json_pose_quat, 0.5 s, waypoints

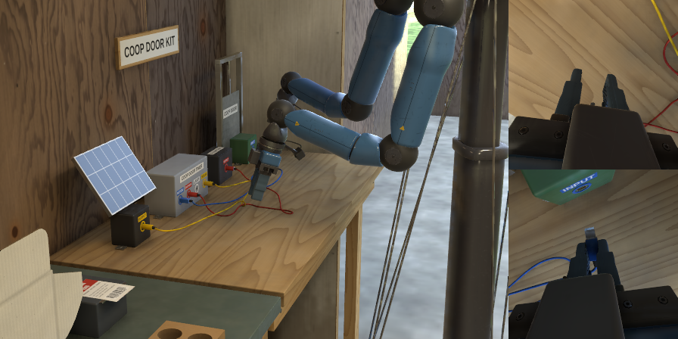R 385 -641 87, 26 -20 -94, -59 -81 0, 14. L 494 37 108, 31 3 -95, 12 -99 1, 30. Base. Camera 628 2016 732, -6 -96 -27, -100 7 -1
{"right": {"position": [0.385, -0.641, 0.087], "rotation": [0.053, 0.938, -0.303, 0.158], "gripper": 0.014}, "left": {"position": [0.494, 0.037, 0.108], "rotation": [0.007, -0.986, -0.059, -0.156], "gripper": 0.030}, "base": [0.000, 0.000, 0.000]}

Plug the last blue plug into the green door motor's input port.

{"right": {"position": [0.374, -0.690, 0.083], "rotation": [0.045, 0.946, -0.283, 0.149], "gripper": 0.000}}
